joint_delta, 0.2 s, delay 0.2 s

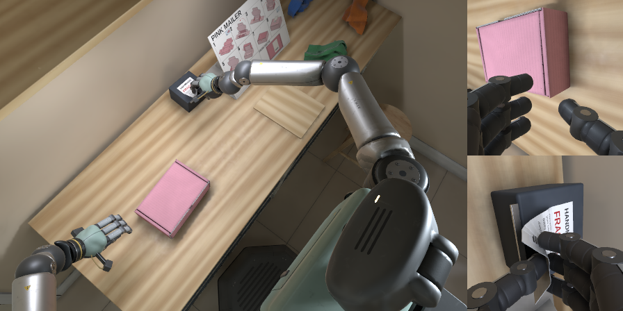R joints 79 45 -103 74 -31 -21 113, 766 -327 938, 65 0 -76, 76 0 65, 0, tips 0 -6 144, 23 3 145, 0 7 147, -23 3 144. L joints 99 54 -123 87 -39 40 40, 558 236 993, -5 -64 -76, 5 76 -65, 24, tips 0 22 145, 23 -20 146, 0 -20 146, -23 -20 146. Torso joints 829. Base. Camera 214 185 1999, 23 -33 -91, -75 -66 5

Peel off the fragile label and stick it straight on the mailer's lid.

R547494510491445519513500t500508496i500500500m500491497r500500500 L501501500501499500500501t500501500i500500500m500499500r500500500 B500500500
